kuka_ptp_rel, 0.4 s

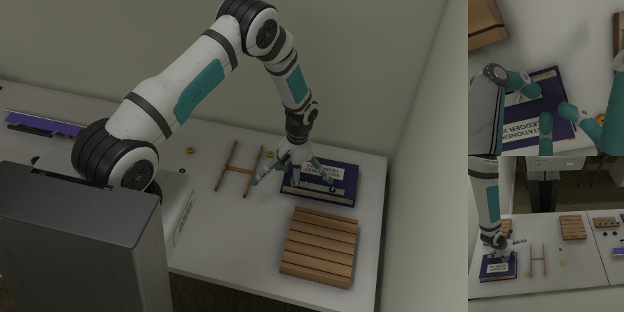R joints 28 62 89 1 29 -47, 558 -262 68, 0 0 -100, 95 32 0, 31, tips 0 -23 133, 113 -36 129, 14 19 133, -14 19 132, -109 -35 133. Torso joints 836. Base. Camera -487 -351 1135, 70 18 -69, 27 -96 2

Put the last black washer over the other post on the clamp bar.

PTP_REL {A1 -8.70, A2 -2.99, A3 8.23, A4 -0.36, A5 -5.37, A6 -4.14}
GRIP(30.8)
